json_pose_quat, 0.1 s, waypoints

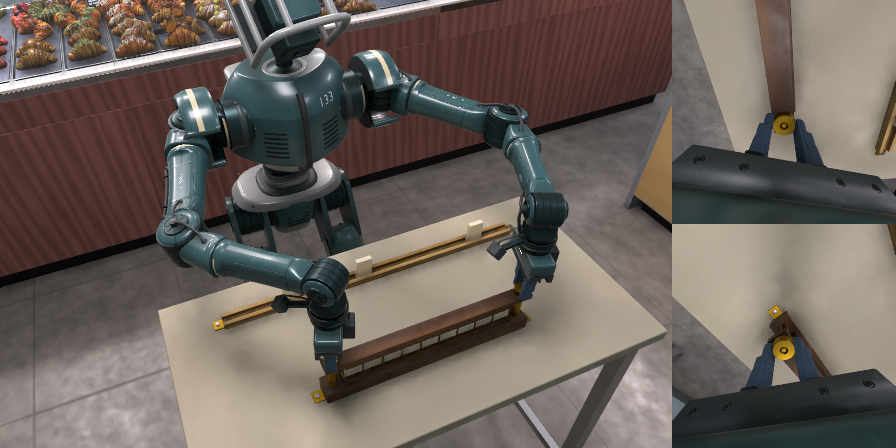R 580 -120 967, 0 0 -100, -92 39 0, 27. L 579 299 968, 0 0 -100, -95 31 0, 28. Base. Camera 1137 -306 1834, -69 26 -67, 37 93 -3
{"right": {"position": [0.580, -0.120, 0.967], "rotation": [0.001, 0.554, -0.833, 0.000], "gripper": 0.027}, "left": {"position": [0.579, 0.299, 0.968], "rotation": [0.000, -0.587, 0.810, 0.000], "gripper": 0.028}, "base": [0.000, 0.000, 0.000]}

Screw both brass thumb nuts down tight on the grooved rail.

{"right": {"position": [0.581, -0.120, 0.968], "rotation": [0.001, 0.557, -0.831, 0.000], "gripper": 0.050}, "left": {"position": [0.579, 0.298, 0.968], "rotation": [0.000, -0.583, 0.812, 0.000], "gripper": 0.050}}
